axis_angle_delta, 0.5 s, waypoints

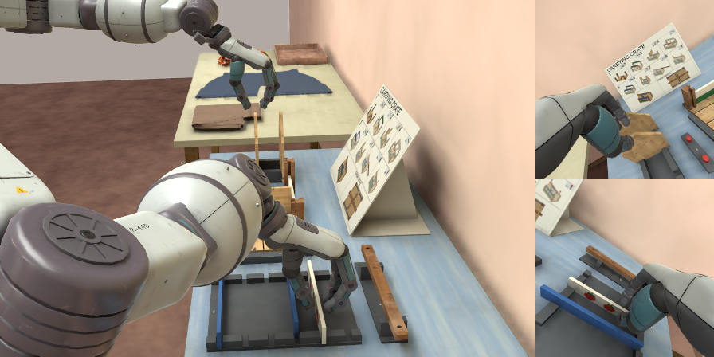R 683 -243 45, 6 -2 -100, 97 -25 6, 14, tips 22 41 153, 30 75 155, 6 75 154. L 774 412 208, 6 -1 -100, -96 26 -6, 22, tips 22 -37 153, 29 -79 155, 5 -79 154. Base. Camera 353 -1053 623, 27 88 -38, 95 -30 -3

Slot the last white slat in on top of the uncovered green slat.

right position: 0.0 0.0 -0.8; gripper: 0.6; thumb: 0.0 0.5 0.0; index: 0.0 -0.5 0.0; middle: 0.0 -0.5 0.0
left position: 0.0 0.0 0.0; thumb: 0.0 0.0 0.0; index: 0.0 0.0 0.0; middle: 0.0 0.1 0.0
